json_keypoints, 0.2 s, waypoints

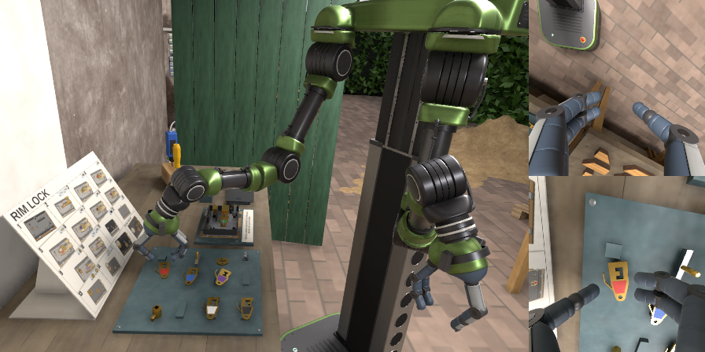R 681 -99 29, 2 -1 -100, -98 22 -2, 42, tips 0 -30 130, 12 29 131, -12 29 131. L 325 469 182, 0 0 -100, -5 100 0, 43, tips 0 31 145, 12 -29 146, -12 -30 146. Base. Camera 859 735 616, -47 -80 -37, -87 48 6
{"right": {"points": [678.1, -97.8, 148.7, 710.6, -105.2, 29.4, 650.5, -92.0, 28.1], "thumb": [0.0, -30.1, 129.9], "index": [11.5, 28.7, 130.9], "middle": [-11.5, 28.6, 130.7]}, "left": {"points": [325.0, 469.1, 302.0, 323.4, 500.2, 181.9, 326.7, 437.2, 182.1], "thumb": [0.0, 30.8, 145.4], "index": [11.5, -29.2, 146.2], "middle": [-11.5, -29.5, 146.3]}, "base": [0.0, 0.0, 0.000]}

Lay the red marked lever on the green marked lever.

{"right": {"points": [680.8, -96.6, 146.2, 714.4, -103.7, 27.2, 653.9, -90.5, 25.4], "thumb": [0.0, -30.2, 129.9], "index": [11.5, 28.6, 131.0], "middle": [-11.5, 28.8, 130.8]}, "left": {"points": [324.4, 468.8, 302.3, 322.9, 499.9, 182.3, 326.1, 437.0, 182.4], "thumb": [0.0, 30.6, 145.5], "index": [11.5, -29.4, 146.2], "middle": [-11.5, -28.9, 146.2]}, "base": [-0.1, 0.1, 0.000]}
